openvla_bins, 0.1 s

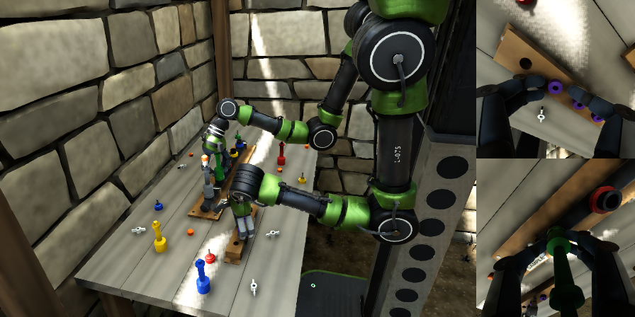R -75 46 1124, 8 85 53, 78 -38 49, 22, tips 0 -18 143, 12 21 145, -12 22 146. L 10 219 918, 4 87 50, -31 -46 83, 31, tips 0 26 130, 12 -23 131, -12 -23 131. Base. Camera 1476, -5 -87 -50

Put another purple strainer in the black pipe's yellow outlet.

127 127 128 128 128 128 15 128 128 128 128 128 128 128 128 128 127 128 128 128 128 128 66 128 128 128 128 128 128 128 128 128 128 128 128
